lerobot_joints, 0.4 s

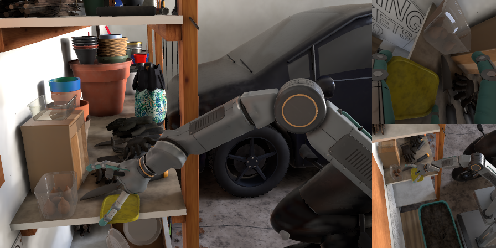R joints -64 43 78 -25 9 82, 409 697 43, 39 68 -62, 91 -15 40, 142, tips 0 -93 140, 75 44 143, -80 50 139. Torso joints 592. Camera -499 603 516, 95 -13 -30, -14 -99 -2
{"j1.pos": -64.3, "j2.pos": 43.0, "j3.pos": 78.0, "j4.pos": -25.1, "j5.pos": 9.3, "j6.pos": 82.3, "grip.pos": 100, "thumb_x.pos": 0.0, "thumb_y.pos": -92.6, "thumb_z.pos": 140.3, "index_x.pos": 75.1, "index_y.pos": 43.6, "index_z.pos": 143.1, "middle_x.pos": -80.3, "middle_y.pos": 50.0, "middle_z.pos": 138.9, "t1.pos": 592.2}

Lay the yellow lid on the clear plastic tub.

{"j1.pos": -64.3, "j2.pos": 41.3, "j3.pos": 73.4, "j4.pos": -13.7, "j5.pos": 13.6, "j6.pos": 69.2, "grip.pos": 100, "thumb_x.pos": 0.0, "thumb_y.pos": -88.4, "thumb_z.pos": 142.1, "index_x.pos": 75.1, "index_y.pos": 43.8, "index_z.pos": 143.0, "middle_x.pos": -76.4, "middle_y.pos": 44.0, "middle_z.pos": 142.4, "t1.pos": 592.2}
